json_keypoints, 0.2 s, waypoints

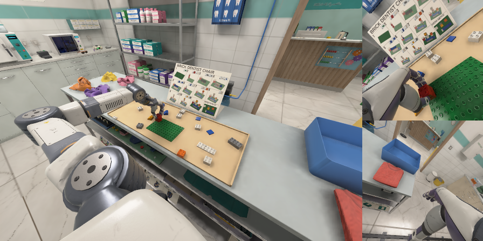R 351 -487 307, 0 0 -100, 100 0 0, 96, tips 15 -12 123, 21 106 124, 4 106 125, -13 107 122, -28 104 102. L 374 640 58, 1 1 -100, -95 -30 -1, 25, tips 15 -27 124, 23 -67 125, 7 -67 125, -10 -43 56, -22 -41 51. Base. Head 52 39. Camera 103 66 517, 48 61 -63, 78 -62 0
{"right": {"points": [350.4, -486.7, 427.3, 292.5, -486.6, 307.2, 408.5, -486.5, 307.4], "thumb": [14.9, -12.0, 123.1], "index": [21.1, 105.6, 124.2], "middle": [3.9, 106.3, 125.3], "ring": [-12.6, 106.7, 121.6], "little": [-28.1, 104.4, 102.2]}, "left": {"points": [373.5, 638.6, 177.8, 352.6, 632.7, 57.6, 396.0, 646.5, 58.1], "thumb": [15.4, -26.5, 124.3], "index": [23.3, -66.9, 125.5], "middle": [6.9, -67.1, 124.9], "ring": [-10.0, -42.5, 56.2], "little": [-21.8, -41.4, 51.2]}, "base": [0.0, 0.0, 0.000], "head": [0.901, 0.682]}

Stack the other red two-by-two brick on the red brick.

{"right": {"points": [350.8, -485.9, 427.5, 292.9, -485.8, 307.5, 408.9, -485.7, 307.6]}, "left": {"points": [371.6, 639.1, 163.5, 357.6, 635.3, 43.4, 386.7, 644.6, 43.6], "thumb": [18.6, -57.0, 113.1], "index": [21.3, -50.1, 120.3], "middle": [6.0, -52.5, 119.1], "ring": [-10.5, -42.1, 55.7], "little": [-21.3, -41.1, 51.7]}, "base": [0.0, -0.1, 0.000]}
